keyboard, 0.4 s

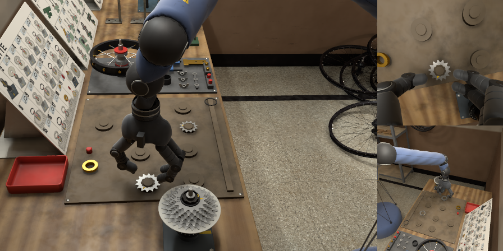R -68 679 675, 0 100 0, 98 0 -20, 52, tips 0 -38 162, 15 37 163, -15 37 163. Base. Camera 728, 3 62 79, 100 -4 0

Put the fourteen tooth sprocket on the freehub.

> a1 f22 w2
